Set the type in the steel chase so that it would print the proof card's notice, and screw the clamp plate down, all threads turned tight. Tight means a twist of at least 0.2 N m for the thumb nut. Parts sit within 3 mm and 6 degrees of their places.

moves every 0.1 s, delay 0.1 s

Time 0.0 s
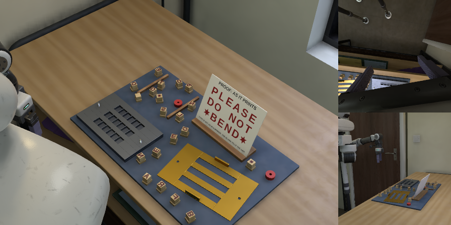C546 R412708436499600501410499545110e350673374

hold
B501502499
B503507497
B506514493
B509521489
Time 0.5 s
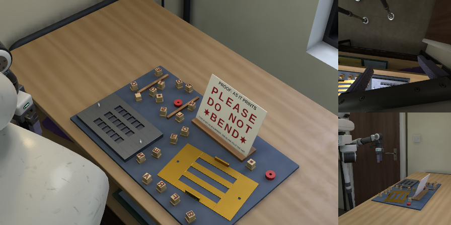C546 R412708437499600501411499545110e349673375

B512528486
B514534483
B516538481
B518541479
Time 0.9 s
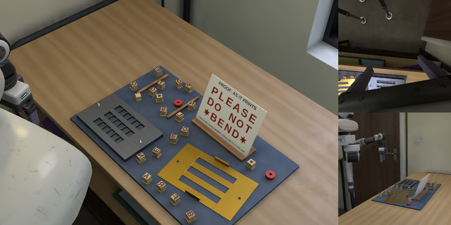C546 R409708446499600501413499549110e344672386

B519543478
B519544478
B518543479
B517541480
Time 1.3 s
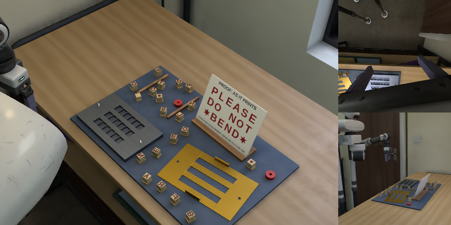C546 R405708463499600501416499554110e336672409

B516537481
B515533483
B512528486
B509521489
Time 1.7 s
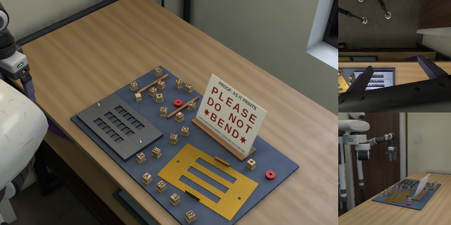C546 R403708474500600501419499558110e331672424

B506514492
B503507496
hold
hold
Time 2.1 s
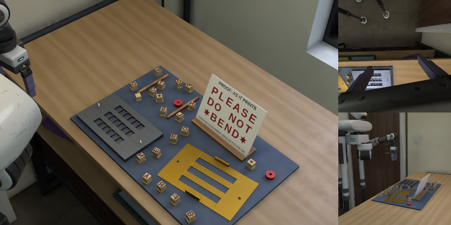C546 R402708478500600501420499560110e330672428

hold
hold
hold
hold
R509500506500496500500
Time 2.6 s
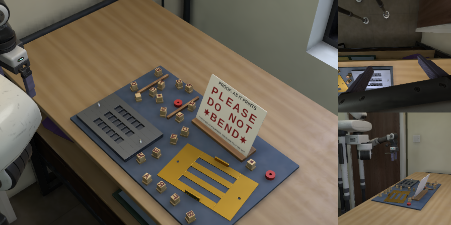C546 R402708477500600501420499559110e330672428

R521500514500491500460
R539500525500484500460
R552504534499478500460
R561518539500474500460e542477562
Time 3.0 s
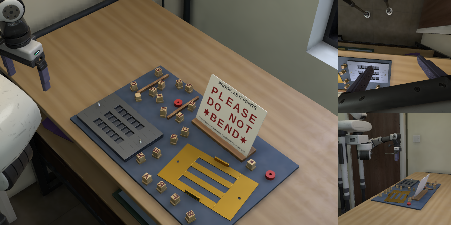C546 R416709486499600500409499542093e338666443

R564536541500473500460e548487563
R564547541500472500460
R565551542500472500460
R564551542501472500500
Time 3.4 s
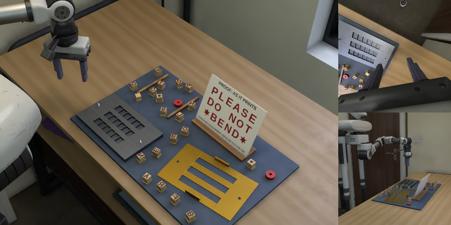C546 R441725502499600499400499506045e359663467

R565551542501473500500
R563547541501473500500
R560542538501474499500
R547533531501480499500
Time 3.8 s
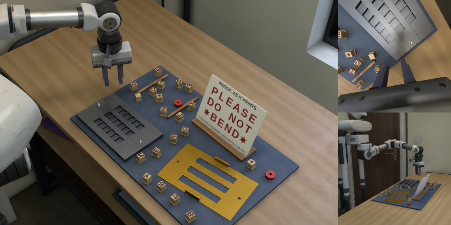C546 R466743518499600499405499469030e384672485

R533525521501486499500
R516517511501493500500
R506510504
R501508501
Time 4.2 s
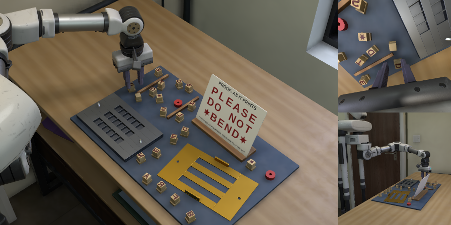C546 R475749524499600500410499457031e394676488

hold
hold
R495511502501503498500
R491514504501506498500
R490517504501506499500
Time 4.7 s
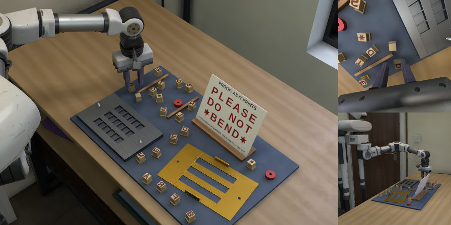C546 R474749524500600501408501460030e392676488

R493519504
R495521504
R496523504500500499469
hold
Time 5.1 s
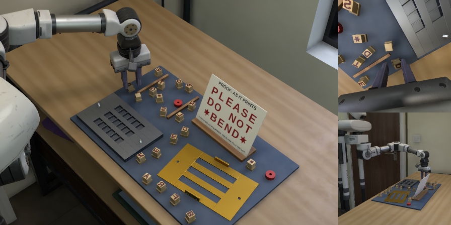C546 R473749523499600500407500463032e392677488

hold
R502520507
hold
hold
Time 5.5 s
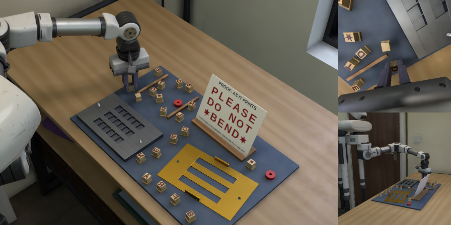C546 R472753525499600500407499462016e391678488

hold
hold
R501496501
R501486499
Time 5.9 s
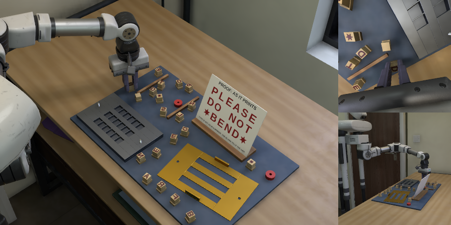C546 R472753525501600501407501463016e391678488

R501477491500498500500
R500475478500496500500
R501484460500492500500
R501494445499489500500
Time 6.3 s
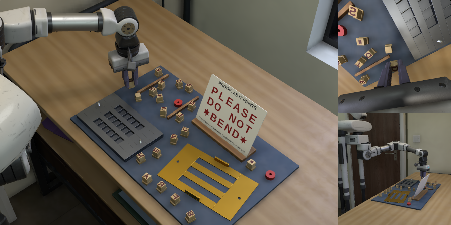C546 R473745517501600502409501458016e388672486

R502499435499487500500
R503500433499487500500
R503500433499486500500
R502500437499487500500
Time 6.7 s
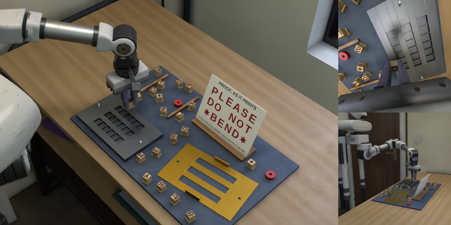C546 R474745491501600501419502442016e385668484

R502500450499490500500
R502502466499493500500
R501507483
R501512494
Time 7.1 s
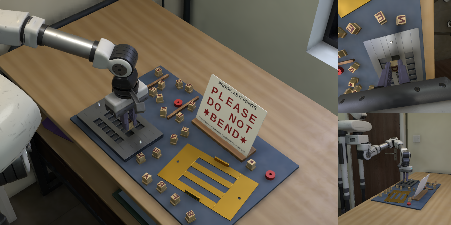C546 R474745476501600501425501433016e386665484

R500512499
R500509500
hold
hold
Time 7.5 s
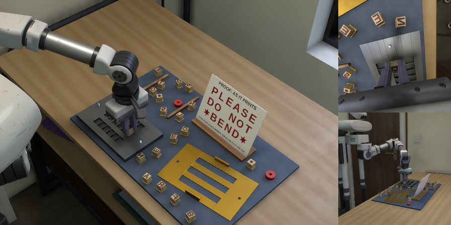C546 R474750475501600500425501433016e387667485

hold
R500500500499500501500
R501500500
R501503500
R500506500
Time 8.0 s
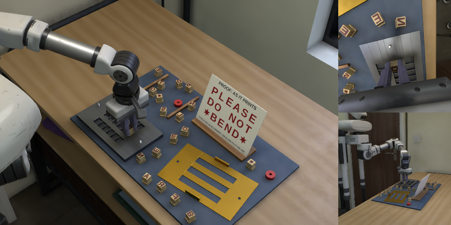C546 R474750475500600500425500433016e388668485

hold
hold
R500503500
R499502501
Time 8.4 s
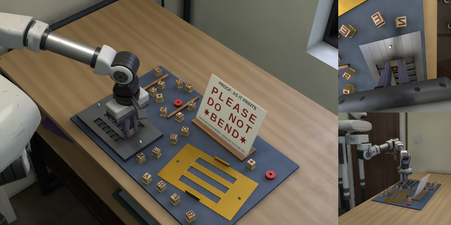C546 R474750475501600500425500433016e387668485

R499502500
R499502499
R501501498
R502500498
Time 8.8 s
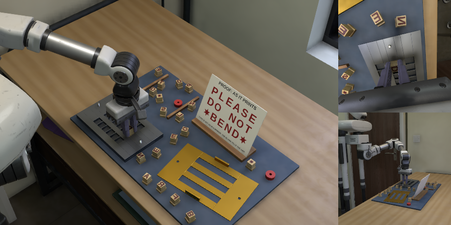C546 R474751475500600500425500433016e388668485

R502500499
R502500500
hold
R501501499
